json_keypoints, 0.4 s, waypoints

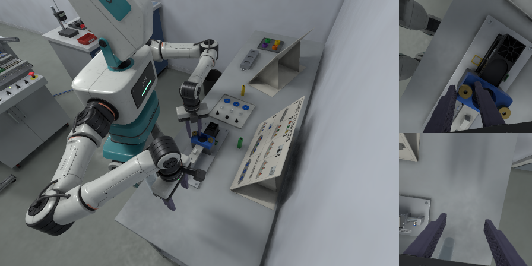R 380 -371 208, 0 0 -100, -26 -97 0, 72. L 345 -23 106, 0 0 -100, 91 41 0, 36. Base. Camera 534 -619 872, -17 61 -77, 97 22 -4
{"right": {"points": [379.6, -371.7, 328.1, 391.8, -326.8, 208.2, 367.6, -416.0, 207.9]}, "left": {"points": [344.5, -23.1, 225.8, 370.3, -11.7, 105.9, 319.4, -34.6, 105.7]}, "base": [0.0, 0.0, 0.000]}

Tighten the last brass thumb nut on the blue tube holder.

{"right": {"points": [379.5, -371.2, 328.4, 392.2, -326.3, 208.6, 367.8, -415.4, 208.2]}, "left": {"points": [345.4, -23.2, 226.5, 350.9, 4.1, 106.5, 338.7, -50.3, 106.5]}}
